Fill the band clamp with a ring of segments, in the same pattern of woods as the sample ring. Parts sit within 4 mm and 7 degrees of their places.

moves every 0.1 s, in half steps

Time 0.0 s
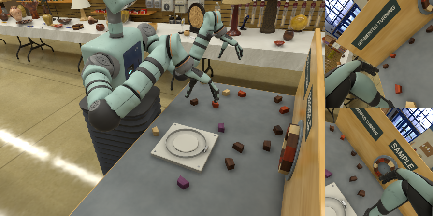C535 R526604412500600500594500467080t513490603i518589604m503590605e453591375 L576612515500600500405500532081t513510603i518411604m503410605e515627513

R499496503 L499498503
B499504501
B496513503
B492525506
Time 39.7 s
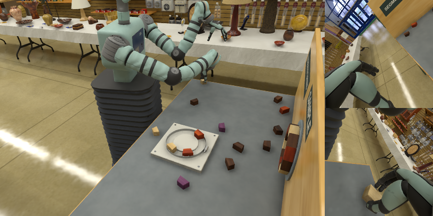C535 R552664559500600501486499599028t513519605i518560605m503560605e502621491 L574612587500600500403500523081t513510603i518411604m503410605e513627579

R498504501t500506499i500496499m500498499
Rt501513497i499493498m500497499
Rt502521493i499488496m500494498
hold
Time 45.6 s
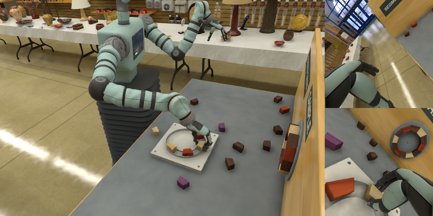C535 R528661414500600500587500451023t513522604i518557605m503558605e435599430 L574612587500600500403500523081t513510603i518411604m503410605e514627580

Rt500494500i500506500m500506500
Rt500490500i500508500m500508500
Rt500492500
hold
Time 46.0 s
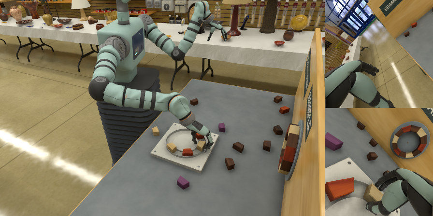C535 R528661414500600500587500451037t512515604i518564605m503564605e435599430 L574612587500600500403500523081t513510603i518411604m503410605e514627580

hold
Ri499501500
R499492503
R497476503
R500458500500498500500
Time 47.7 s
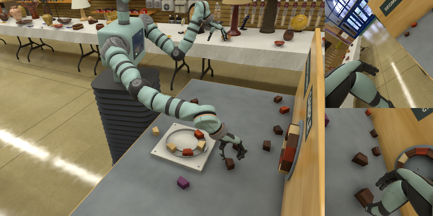C535 R552659393501598479600500505042t512512604i517567605m503567605e469609441 L574612587500600500403500523081t513510603i518411604m503410605e514627579

hold
hold
R497514503t500506500i500495500m500495500
R495530504501500502500t500511500i500489500m500490500
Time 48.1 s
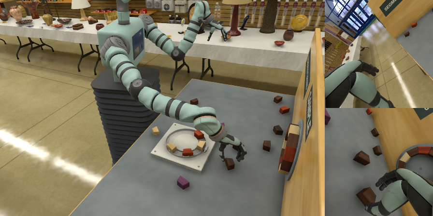C535 R552661393501598479600500505041t512513604i517566605m503566605e470609442 L574612587500600500403500523081t513510603i518411604m503410605e514627579

R495524504t500512500i500488500m500489500
R497512503t500505500i500495500m500495500
R497502503t501505499i500497499
Rt501512497i500493498m500498499
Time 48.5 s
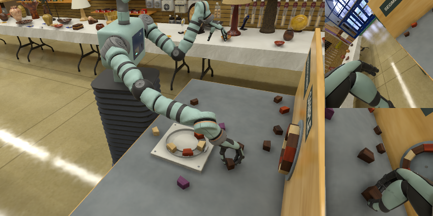C535 R552666393500598479600501505023t513522604i517557605m503558605e472611443 L574612587500600500403500523081t513510603i518411604m503410605e514627579

Rt502520493i500488496m500495498
Ri500488496m500494498
Rt502519494i499486496m500493498
R497492503t502518494i499486496
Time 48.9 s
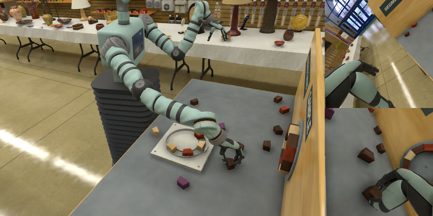C535 R552666393500598479600501505020t513524604i517556605m503557605e472611443 L574612587500600500403500523081t513510603i518411604m503410605e514627579

R497482503
R494468507499504498500
R478452520499514498500
R460444537500524500500
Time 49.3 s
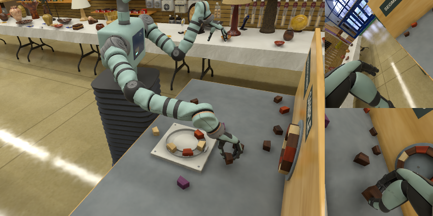C535 R550660394500598479600500500020t513524604i517556605m503556605e464609439 L575612587500600500403500523081t513510603i518411604m503410605e514627579

R438446558500536500500
R417454580502550499500
R409472592503558501500
R407488591503560501500
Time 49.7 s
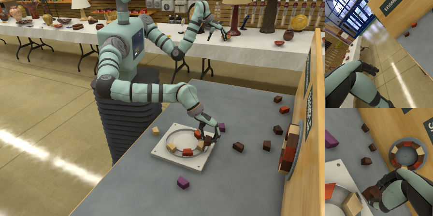C535 R533651410493598480594500465020t513524604i517556605m503556605e441598431 L574612587500600500403500523081t513510603i518411604m503410605e514627579

R408496589502562499500
R408498589501562502500
R415496579501556502500
R425496568501548502500
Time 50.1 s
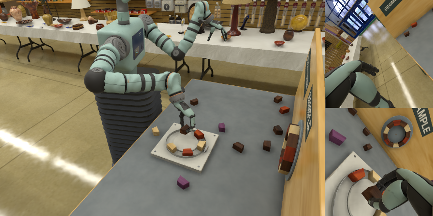C535 R511651430485598486566499425020t513524604i517556605m503556605e433590430 L574612587500600500403500523081t513510603i518411604m503410605e514627580

R443500554501536502500
R461504537501526502500
R478502520501516502500
R491500508
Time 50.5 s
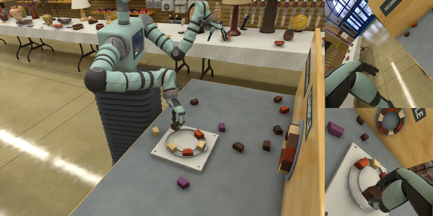C535 R504652436483598489552500415020t513524604i517556605m503556605e433590430 L574612587500600500403500523081t513510603i518411604m503410605e514627580

hold
R499496503
R499496503
R499510503
R499528503500498500500
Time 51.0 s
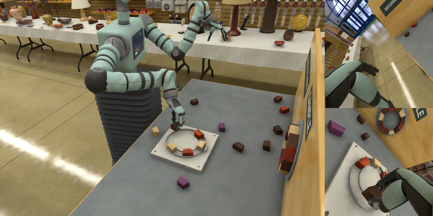C535 R504653437482598489552500415020t513524604i517556605m503556605e434591430 L574612587500600500403500523081t513510603i518411604m503410605e514627580

R499532503
R499526503
R497518503
R497512503
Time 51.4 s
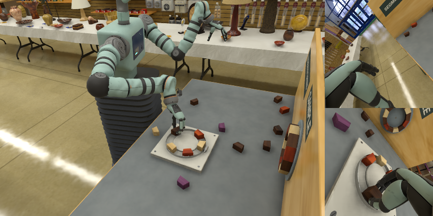C535 R504660437482598489553500415020t513524604i517556605m503556605e434595430 L574612587500600500403500523081t513510603i518411604m503410605e514627580

R497506503
Rt501518494
hold
hold
Rt500512497i500491498m501496499
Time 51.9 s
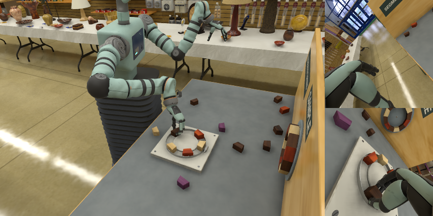C535 R504661437482598489553500415020t512524604i517556605m503556605e434596430 L574612587500600500403500523081t513510603i518411604m503410605e514627580

Rt500503500i500498500m500499500
Rt500499500i500501500m500501500
Rt500499500i500501500m500501500
R499496503t500498500i500502500m500502500
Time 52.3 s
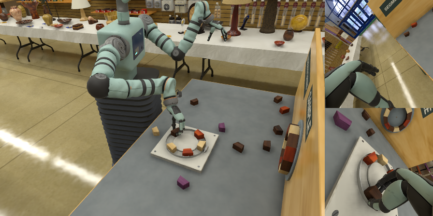C535 R504661437482598489553500415024t512522604i517558605m503558605e434596430 L574612587500600500403500523081t513510603i518411604m503410605e514627580

Rt500498500i500502500m500503500
Rt500492500i500507500m500507500
Rt500491500i500508500m500507500
hold
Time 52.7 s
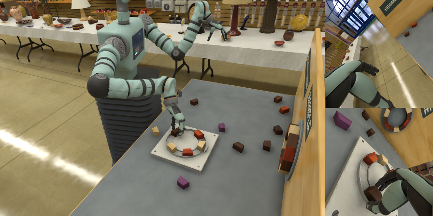C535 R504661437482598489553500415035t512516604i517563605m503564605e434596430 L574612587500600500403500523081t513510603i518411604m503410605e514627580

Rm500503500
hold
hold
R499490503
R499472503
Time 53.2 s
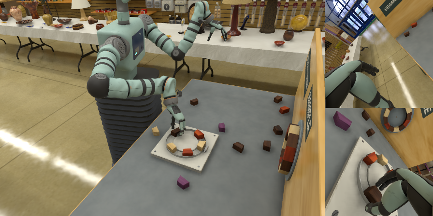C535 R504661437482598489553500415042t512512604i517566605m503567605e434596430 L574612587500600500403500523081t513510603i518411604m503410605e514627580

R501458506500494500500
R509458516502480499500
R519464529501462497500
R528474540503442497500
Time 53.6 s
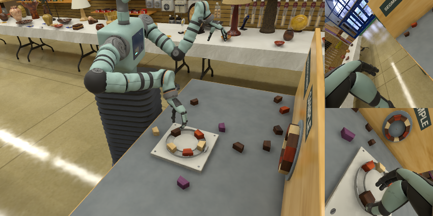C535 R506653439484598488562500422042t512512604i517566605m503567605e433590430 L574612587500600500403500523081t513510603i518411604m503410605e514627580

R532482547505430496500
R531490552505426496500
R532496554505426498500
R531498552505426498500
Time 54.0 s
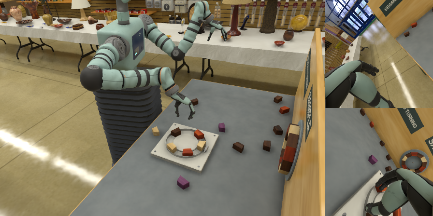C535 R514651451495599485595501470042t512512604i517566605m503567605e430588430 L574612587500600500403500523081t513510603i518411604m503410605e514627580

R530496554505424498500
R529496555506426499500
R527496556506426499500
R525498557507426501500
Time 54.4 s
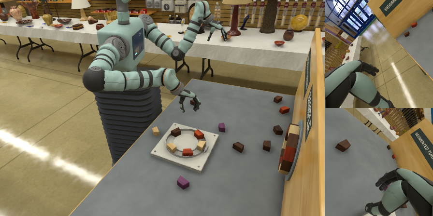C535 R521651463503599488596501527042t512512604i517566605m503567605e433590430 L574612587500600500403500523081t513510603i518411604m503410605e514627580

R523498558505426502500
R523496558505424502500
R519496559505424502500
R518496560503426503500
